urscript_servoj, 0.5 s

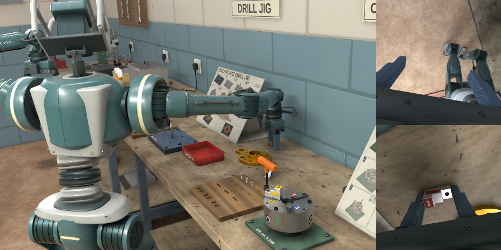R joints 74 55 -80 47 -94 81 -128, 530 -533 17, 1 1 -100, -87 -49 -2, 46. L joints 16 122 13 127 -47 93 -143, 269 318 312, 0 0 -100, 0 -100 0, 110. Torso joints 396. Base. Camera -1043 -675 628, 91 29 -31, 28 -96 -7
servoj([1.2918, 0.9636, -1.3988, 0.8251, -1.6357, 1.4090, -2.2288]) # right
rq_move(148) # right
servoj([0.2746, 2.1379, 0.2338, 2.2144, -0.8148, 1.6201, -2.4880]) # left
rq_move(0) # left
set_torso([0.396])
set_base([0.000, 0.000, 0.0000])

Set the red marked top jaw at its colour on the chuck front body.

servoj([1.3086, 0.9763, -1.3973, 0.8476, -1.6397, 1.4293, -2.2182]) # right
rq_move(177) # right
servoj([0.2771, 2.1365, 0.2323, 2.2151, -0.8153, 1.6211, -2.4879]) # left
set_base([0.000, 0.000, 0.0002])
